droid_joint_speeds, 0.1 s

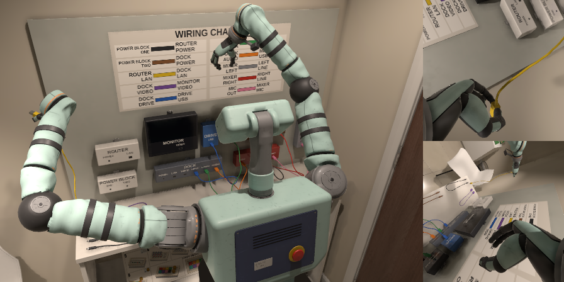R joints 140 43 -63 49 143 -121 2, 525 -80 620, 45 -30 -84, 28 94 -19, 31, tips 13 17 105, 17 61 105, 4 61 105. L joints 61 106 -18 94 89 -73 -16, 525 557 511, 45 80 -41, -87 49 0, 4, tips 16 -27 91, 15 -49 93, 6 -38 53. Torso joints 207. Base. Camera -511 346 921, 82 -30 -48, -34 -94 1

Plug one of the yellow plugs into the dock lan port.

[0.00, 0.00, 0.00, 0.00, 0.00, 0.00, 0.00, 0.62, 0.000, 0.000, 0.000, 0.000, 0.000, 0.000, 0.000, 0.000, 0.000, -0.02, 0.01, 0.00, 0.00, 0.00, 0.02, -0.01, 1.00, 0.000, 0.000, 0.000, 0.000, 0.000, 0.000, 0.000, 0.000, 0.000, 0.000, 0.000, 0.000, 0.00]
